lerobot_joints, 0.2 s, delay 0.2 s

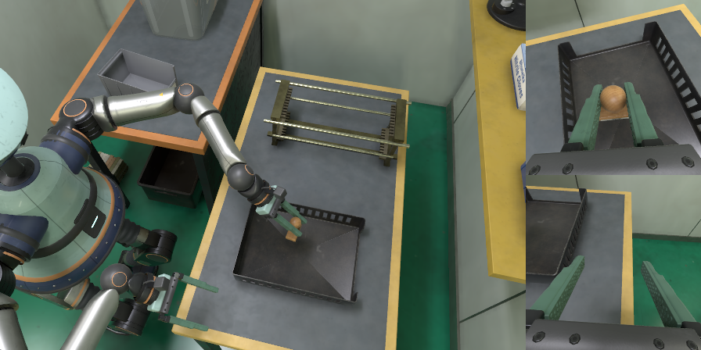R joints 82 48 -84 130 -150 83 85, 509 -147 914, 83 4 -55, 2 -100 -5, 80. L joints 95 29 -99 78 -123 50 55, 686 124 894, 74 -13 -66, -18 -98 0, 30. Torso joints 226. Camera 693 -329 1886, -12 51 -85, 97 23 0
{"right_j1.pos": 81.5, "right_j2.pos": 47.6, "right_j3.pos": -83.9, "right_j4.pos": 130.3, "right_j5.pos": -150.0, "right_j6.pos": 83.0, "right_j7.pos": 84.8, "right_grip.pos": 100, "left_j1.pos": 94.5, "left_j2.pos": 28.6, "left_j3.pos": -98.7, "left_j4.pos": 78.3, "left_j5.pos": -122.7, "left_j6.pos": 49.9, "left_j7.pos": 54.7, "left_grip.pos": 37, "t1.pos": 226.4}

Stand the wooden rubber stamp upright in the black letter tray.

{"right_j1.pos": 81.6, "right_j2.pos": 47.7, "right_j3.pos": -83.8, "right_j4.pos": 130.3, "right_j5.pos": -149.8, "right_j6.pos": 83.0, "right_j7.pos": 84.7, "right_grip.pos": 100, "left_j1.pos": 88.7, "left_j2.pos": 23.3, "left_j3.pos": -102.1, "left_j4.pos": 70.4, "left_j5.pos": -127.7, "left_j6.pos": 42.4, "left_j7.pos": 57.8, "left_grip.pos": 30, "t1.pos": 225.6}
